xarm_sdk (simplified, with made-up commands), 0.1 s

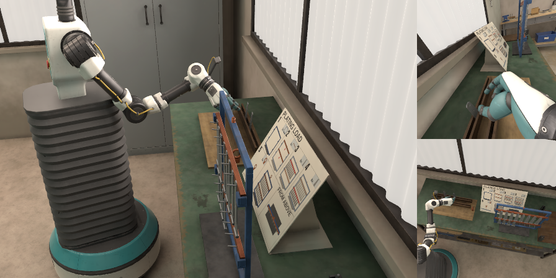R 601 -351 931, 71 -23 -66, -30 -95 2, 17, tips 14 24 125, 15 69 125, 7 43 74, -10 40 66, -22 39 60. Base. Camera -97 -1790 1681, 32 81 -49, 92 -38 -3
arm.set_servo_cartesian([600.6, -350.8, 931.2, 178.6, -48.7, -16.3])
arm.set_gripper_position(147)
arm.move_thumb(14.4, 24.4, 124.6)
arm.move_index(15.2, 69.0, 125.1)
arm.move_middle(6.6, 43.0, 73.6)
arm.move_ring(-9.5, 40.0, 66.0)
arm.move_little(-21.5, 39.2, 59.8)
base.move(0.0, 0.0, 0.0)

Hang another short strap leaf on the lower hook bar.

arm.set_servo_cartesian([600.1, -350.3, 931.8, 178.7, -48.7, -16.3])
arm.set_gripper_position(150)
arm.move_thumb(14.6, 24.7, 124.7)
arm.move_index(15.0, 68.9, 125.4)
arm.move_middle(5.7, 43.3, 73.7)
arm.move_ring(-9.6, 39.9, 66.0)
arm.move_little(-21.4, 39.2, 59.8)
base.move(13.5, 10.1, 0.0)
